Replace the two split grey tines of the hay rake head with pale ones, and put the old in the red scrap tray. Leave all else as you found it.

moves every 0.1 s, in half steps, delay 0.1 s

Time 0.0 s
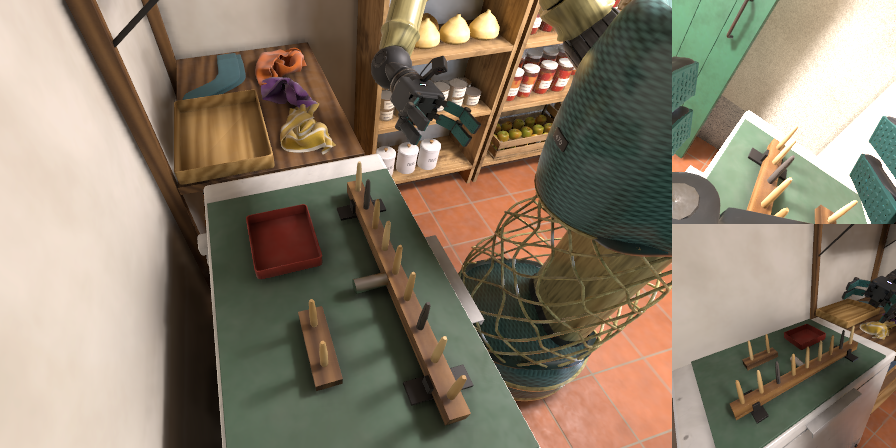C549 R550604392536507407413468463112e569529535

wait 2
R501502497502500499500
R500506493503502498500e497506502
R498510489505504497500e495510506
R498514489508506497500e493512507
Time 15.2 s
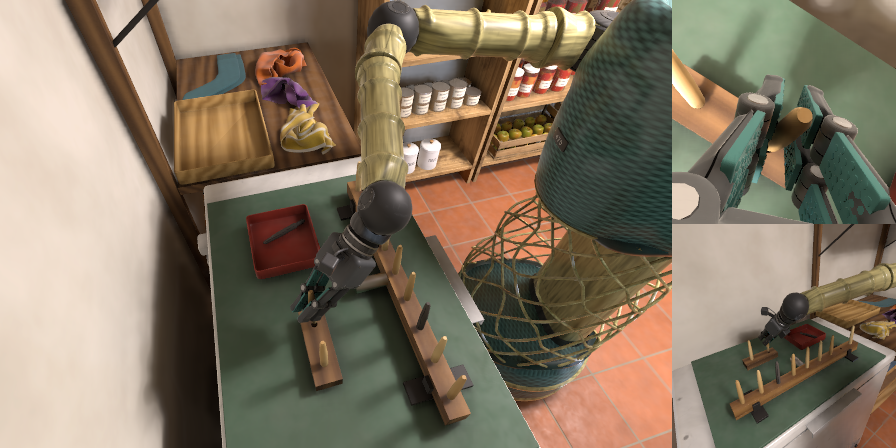C549 R488652333445575463445500583013e532591473

R513432554
R517460583
R517484597500502500500
R518496601
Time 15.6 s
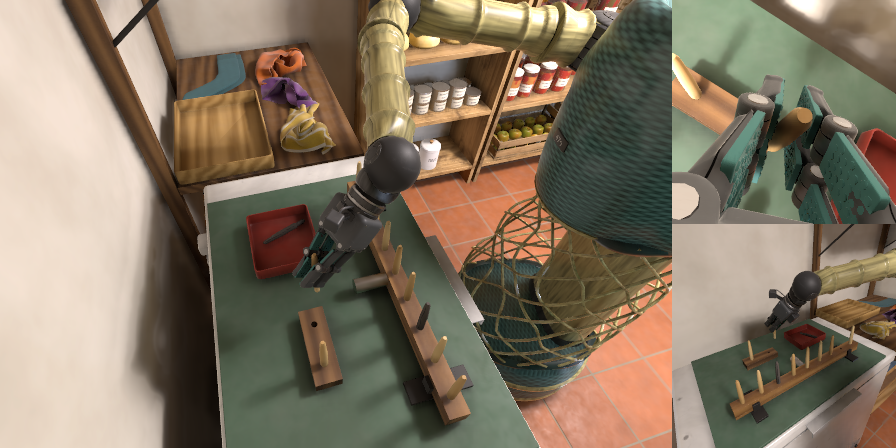C549 R490638344444574463445500583013e533583485

R520502600
R521502602502502499500e512502600
R519502603
R519504603
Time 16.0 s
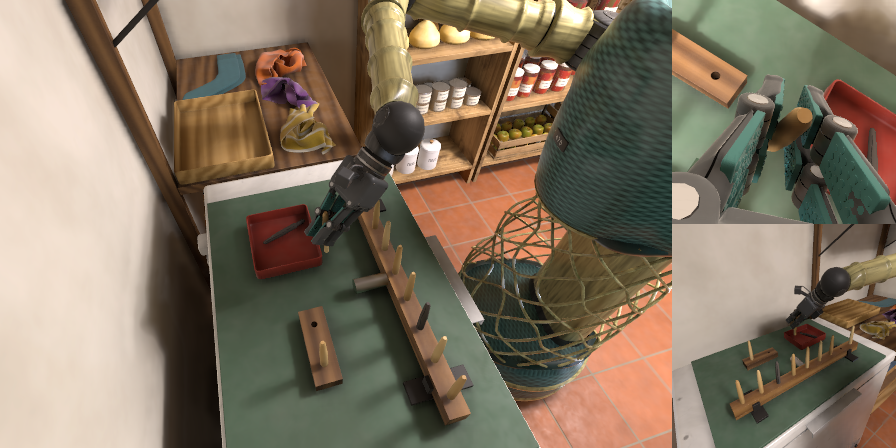C549 R495637366444574464446500584013e535581506

R522504601500502500500
R526506599
R534514586502502499500
R543526570
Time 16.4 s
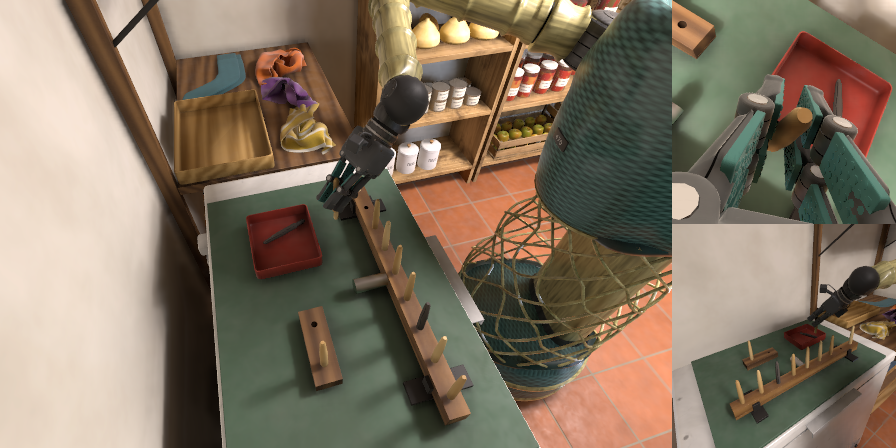C549 R499638388443574464447500585013e540581528

R551538547e515522548
R555542531e507530529
R546538517e503522515
R533526509
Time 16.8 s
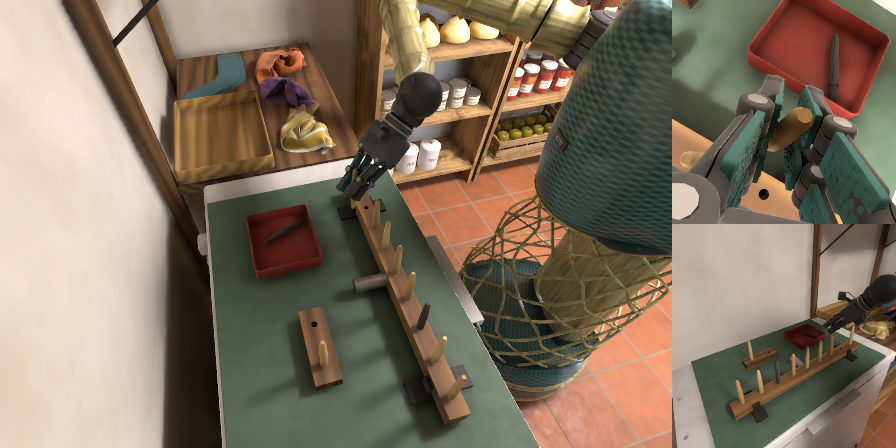C549 R510644399443574465447500585013e544585539

R517514503
hold
hold
R502500499
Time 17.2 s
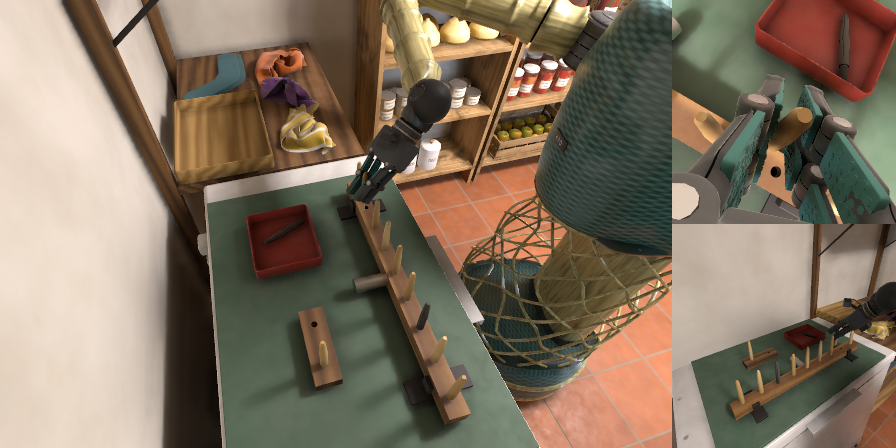C549 R514648401443574465447500585013e544586540

hold
R504500507
R507502514
R511506524
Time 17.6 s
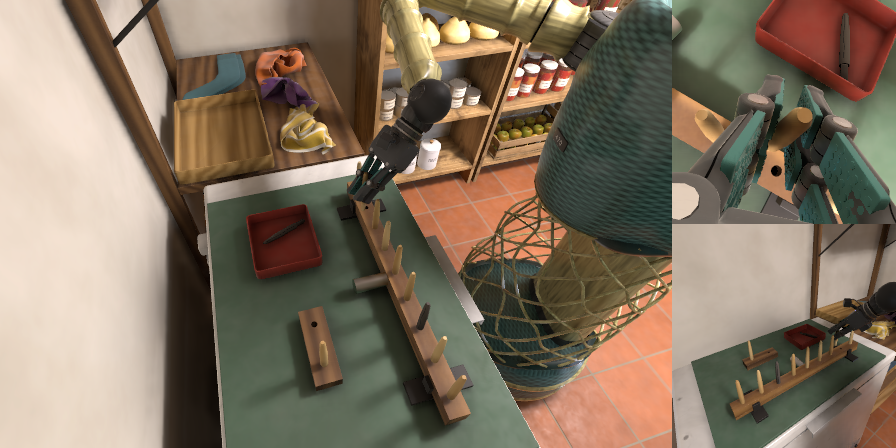C549 R514648401443575465447500585013e545586541

R514508527
R510512518
R504516507
R501518502
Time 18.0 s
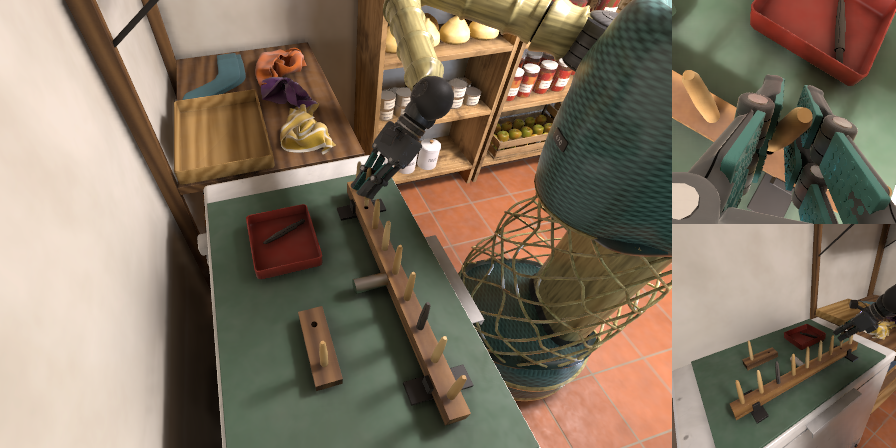C549 R516650406443574465447500585013e547587545

R500514500
R500516500
R502520499
R502524499
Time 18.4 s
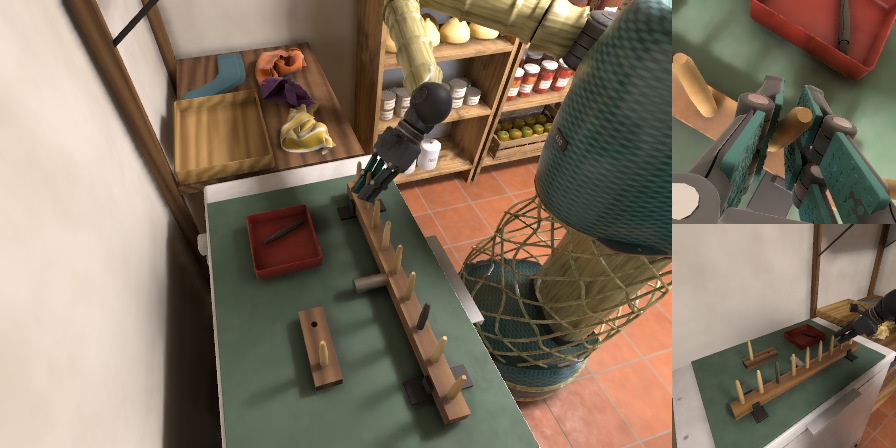C549 R517654406443575465447500585013e546589545

R502524499
R502520499
R501514497
R501508497
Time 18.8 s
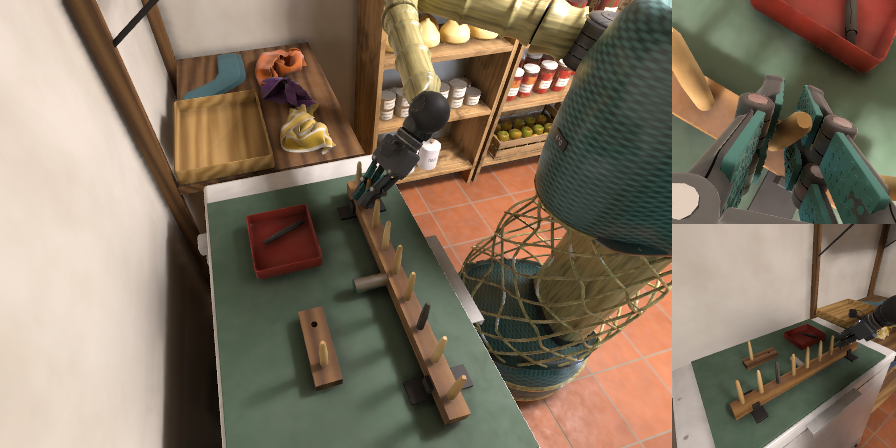C549 R517658406443574465447500585013e546592545

hold
hold
R502504499
R502502499499500498521
R501500497
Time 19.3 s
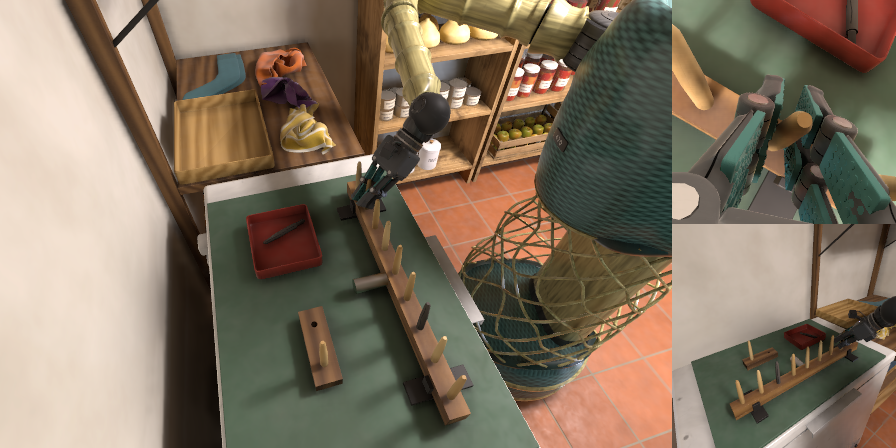C549 R517659406443574465447499585013e546593545

R499500498
hold
R501498502
R508488504
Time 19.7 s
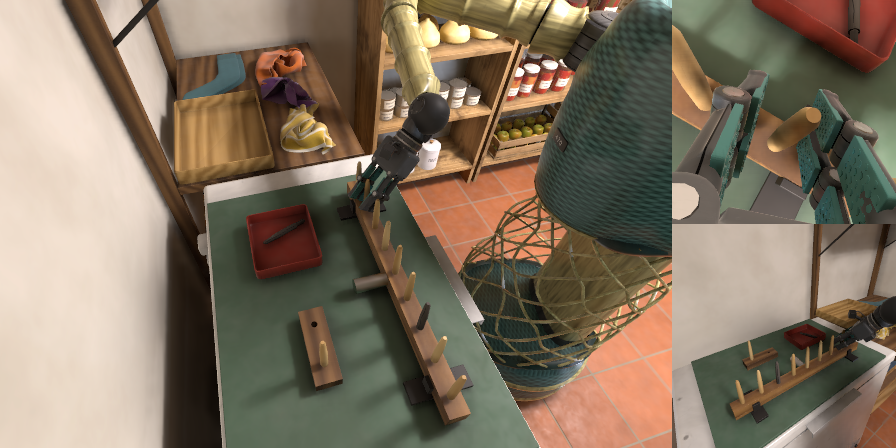C549 R517659406443575465447500585034e546593545

R517474510500500500504
R532452519e516476523
R546434525500500500506
R554428519
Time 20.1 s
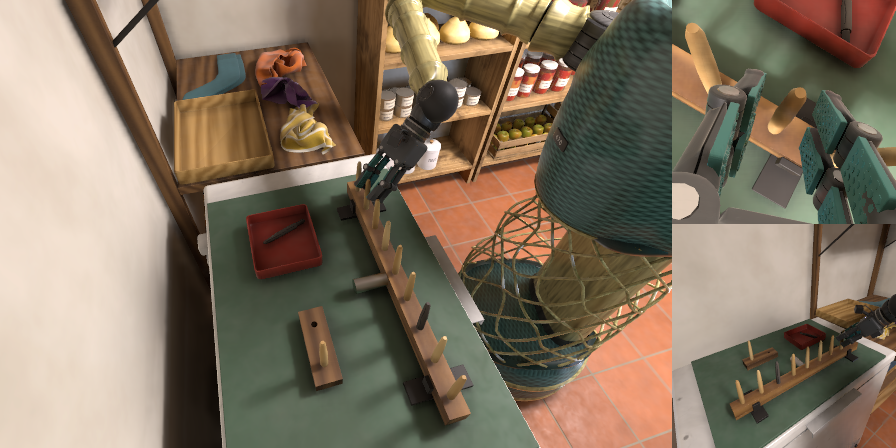C549 R522651409443575465447500585041e548589548

R554432502
R545454460
R537480422e459480414
R530496402500498500500
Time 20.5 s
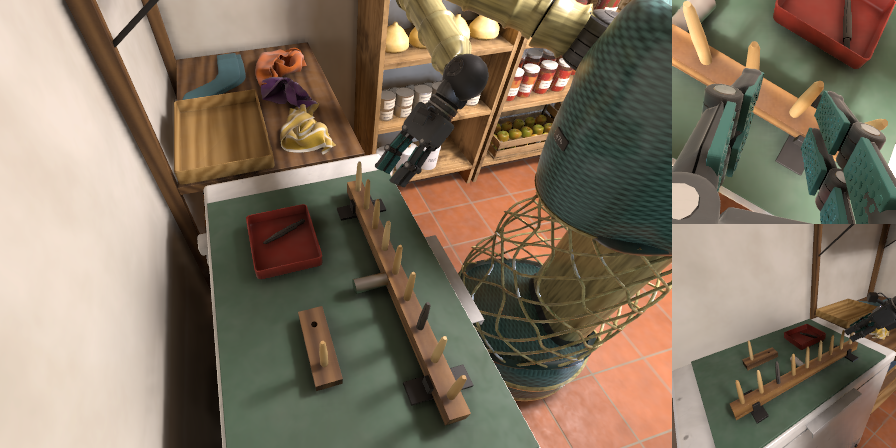C549 R532639406443574464447500585041e549580547

R526500400
R526498403
R528500402
R528502402500498500500e473498388
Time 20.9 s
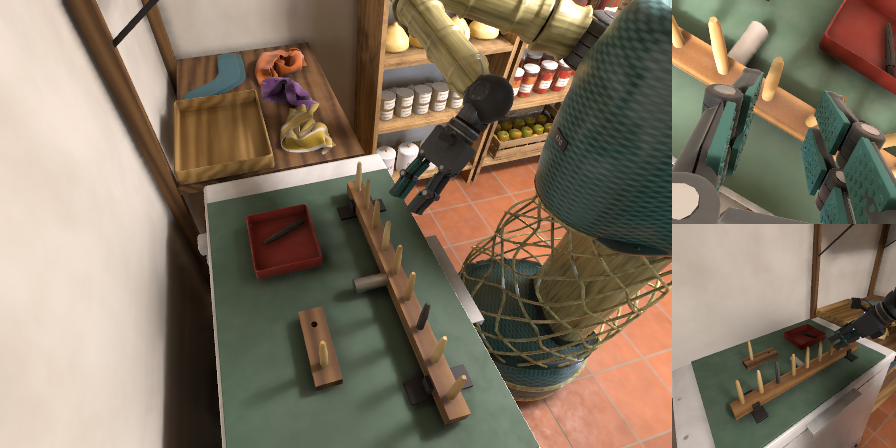C549 R538639385444574464447500585041e540577523

R527500404e478502392
R525500406498498501500e485500392
R527500404e490498393
R529500403e493504396
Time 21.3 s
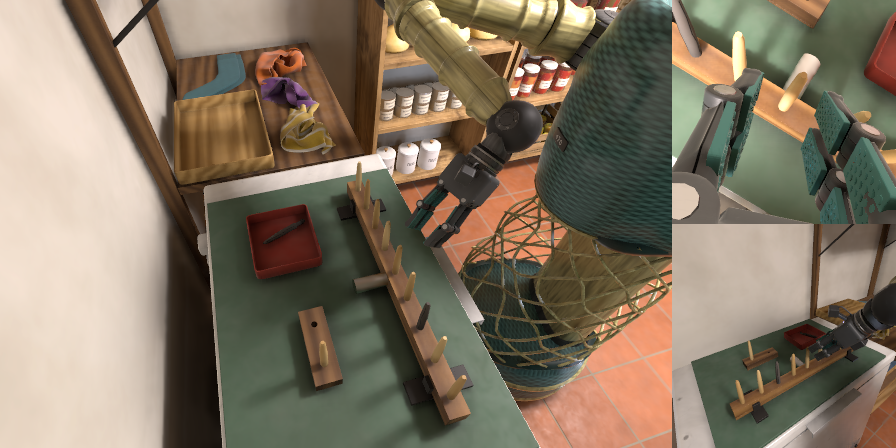C549 R544639363444574464446500584041e535577499

R524500404500498500500
R519510407
R512520417498498501500
R504524442
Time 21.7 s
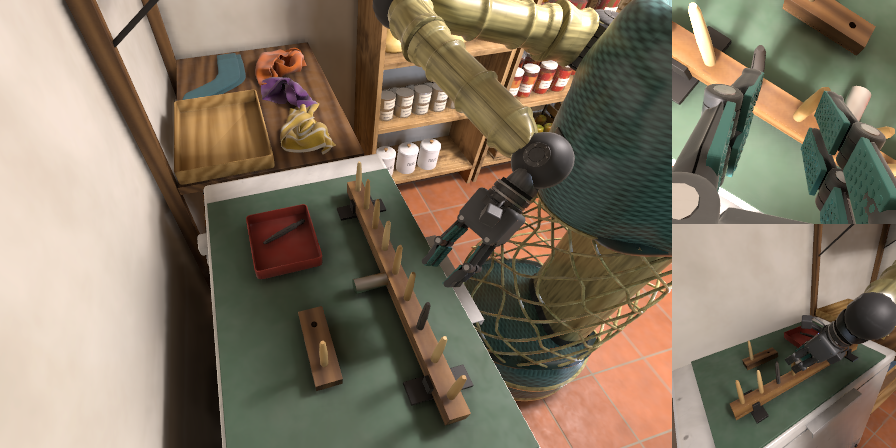C549 R549641343444575464445500584041e534577476

R498522468
R497514488
hold
hold
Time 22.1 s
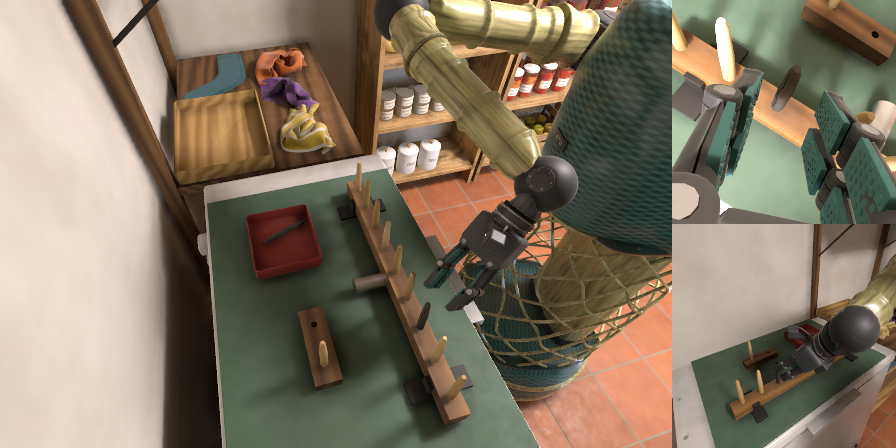C549 R549645336444574463445500583041e534580467

hold
R493508497
R486518490
R476530482
R471538479500500500495
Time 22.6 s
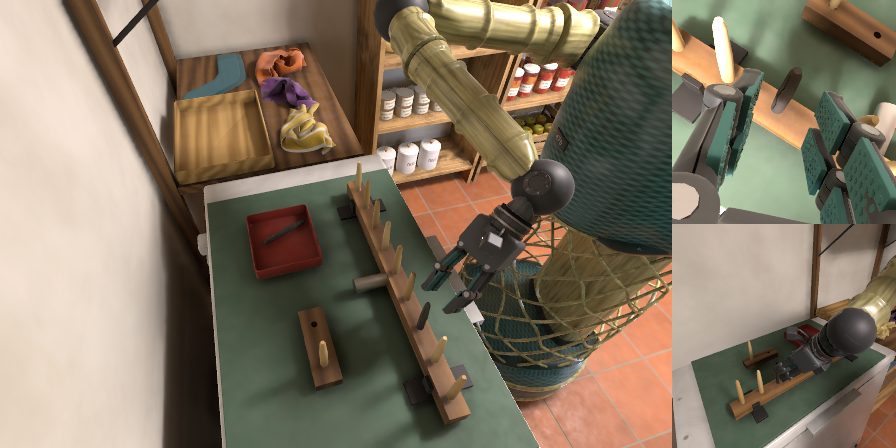C549 R547647335444574463445501583041e534582467

R470540481
R474536484500500500494
R478528486
R483524490500498500494
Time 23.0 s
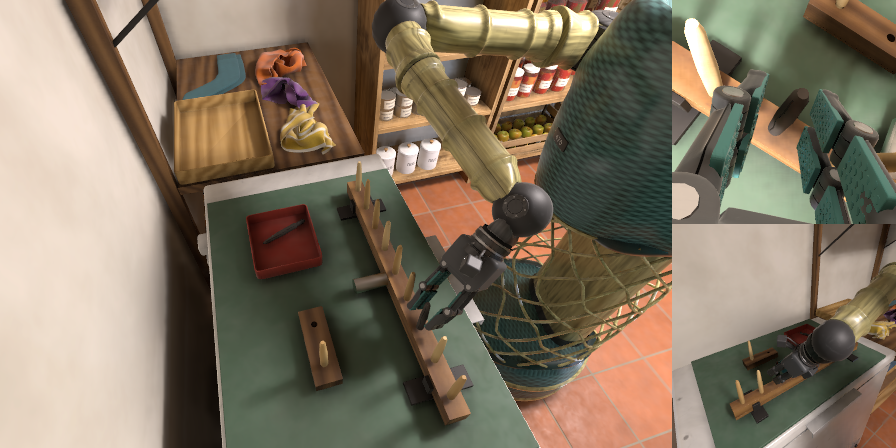C549 R541655331444574463445500584034e534587464

R488516493
R495508496
hold
hold
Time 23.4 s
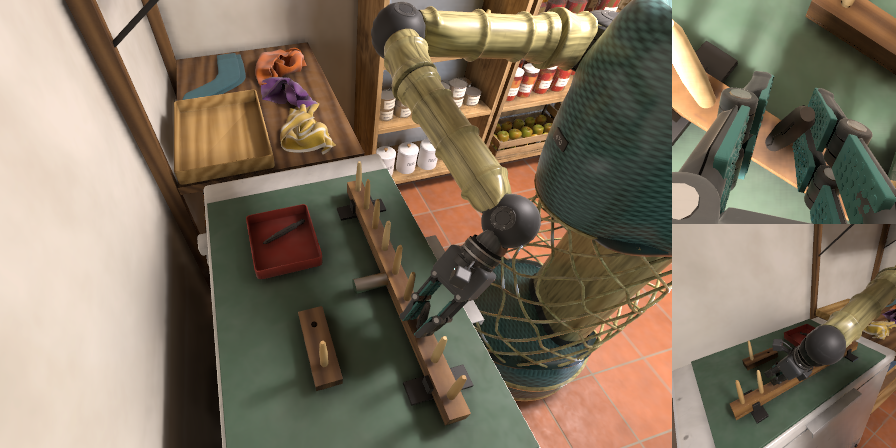C549 R538659329445574463444500583028e534589463

R500498500500500500472
hold
hold
hold
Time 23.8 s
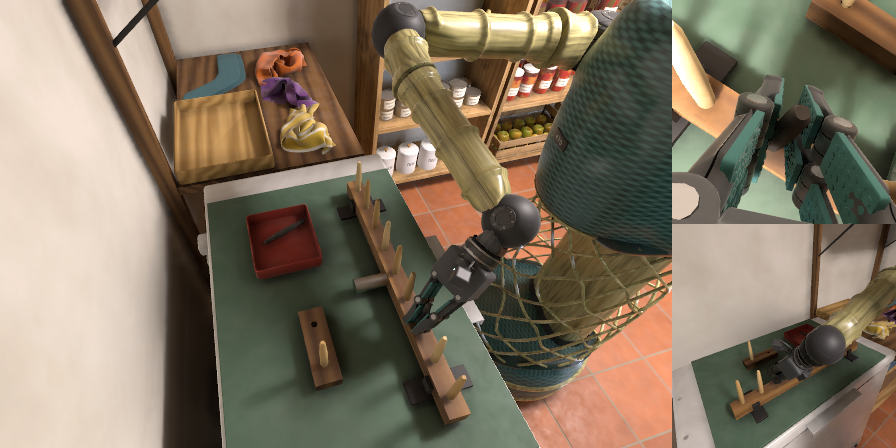C549 R538659329445574463444500583013e534589463

hold
hold
R502484499
R502468499
R502450499
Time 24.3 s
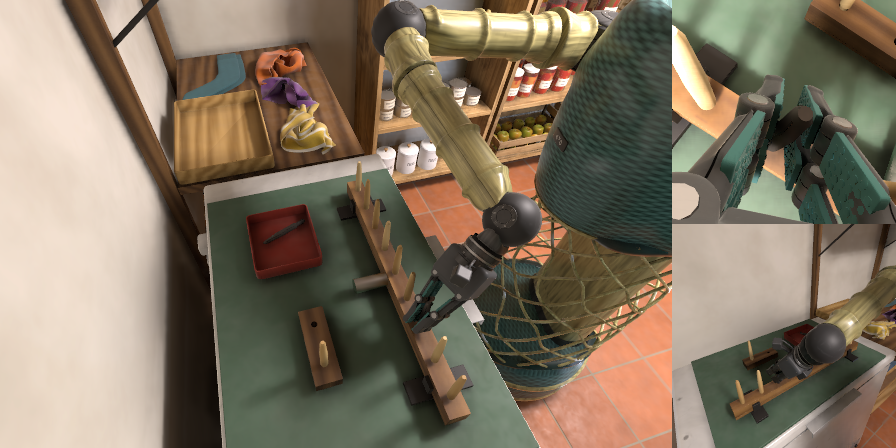C549 R538656329444574463444500583013e534588463

R498440501
R492422506502500499500
R480416516504500495500
R454438536510500486500e498478547
